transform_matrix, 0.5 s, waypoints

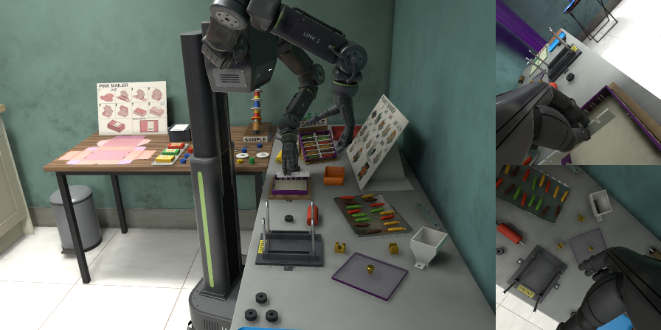R 420 -359 376, -70 -12 -71, 70 13 -71, 81, tips 13 -10 103, 18 89 104, 3 90 105, -11 90 102, -24 88 86. L 181 52 72, 7 -10 -99, -26 96 -11, 0, tips 13 -35 104, 21 -44 105, 4 -44 105, -8 -36 47, -18 -35 43. Base. Camera 649 -1371 716, -38 85 -37, 92 38 -6
right matrix: -0.175 0.697 -0.695 0.420 0.985 0.126 -0.122 -0.359 0.002 -0.706 -0.708 0.376; gripper: 0.081; thumb: 0.013 -0.010 0.103; index: 0.018 0.089 0.104; middle: 0.003 0.090 0.105; ring: -0.011 0.090 0.102; little: -0.024 0.088 0.086
left matrix: -0.963 -0.262 0.069 0.181 -0.268 0.958 -0.100 0.052 -0.040 -0.115 -0.993 0.072; gripper: 0.000; thumb: 0.013 -0.035 0.104; index: 0.021 -0.044 0.105; middle: 0.004 -0.044 0.105; ring: -0.008 -0.036 0.047; little: -0.018 -0.035 0.043
base: 0.000 0.000 0.000

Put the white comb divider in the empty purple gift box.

right matrix: -0.175 0.697 -0.696 0.421 0.985 0.125 -0.122 -0.360 0.002 -0.706 -0.708 0.376
left matrix: -0.963 -0.262 0.070 0.176 -0.268 0.958 -0.100 0.049 -0.040 -0.115 -0.993 0.061; thumb: 0.019 -0.065 0.087; index: 0.015 -0.028 0.096; middle: 0.004 -0.028 0.094; ring: -0.009 -0.036 0.047; little: -0.017 -0.034 0.044
